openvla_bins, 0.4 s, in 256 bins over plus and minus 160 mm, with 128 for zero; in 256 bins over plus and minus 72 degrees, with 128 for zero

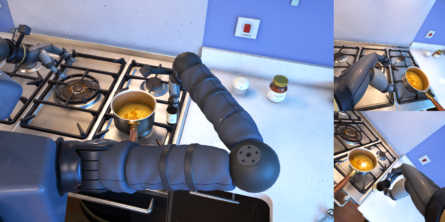R 24 -37 1060, -3 72 69, -4 -69 72, 22, tips 15 27 124, 24 66 126, 6 62 125, -10 42 56, -22 41 51. L -324 -140 1140, 70 56 44, -6 66 -75, 68, tips 15 -6 124, 23 -88 126, 6 -89 125, -10 -41 66, -21 -39 59. Camera 952, 4 -72 -69

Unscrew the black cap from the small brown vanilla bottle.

84 111 139 128 129 129 17 128 128 128 128 128 128 128 128 128 128 128 128 128 128 128 133 138 141 128 143 117 179 128 128 128 128 128 128 128 128 128 128 128 128 128 128 128
